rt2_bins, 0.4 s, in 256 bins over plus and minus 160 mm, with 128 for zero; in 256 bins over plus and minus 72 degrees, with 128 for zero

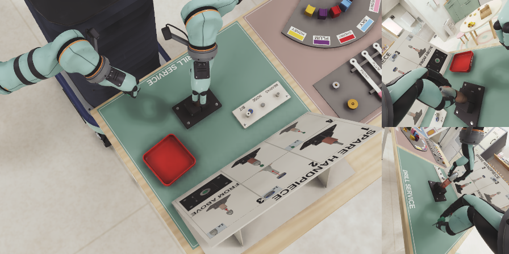R 389 -86 77, 4 3 -100, 83 55 5, 2, tips 12 29 104, 13 49 106, 6 38 53. L 493 43 107, -1 1 -100, -86 51 1, 17, tips 12 -25 104, 20 -54 105, 5 -54 105. Base. Camera 835 -232 1234, -24 18 -95, 58 82 1

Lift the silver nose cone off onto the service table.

0 128 128 128 128 128 128 255 128 128 128 128 128 128 128 128 128 128 128 129 127 128 208 247 128 128 128 128 128 128 128 128 128 128 128 128
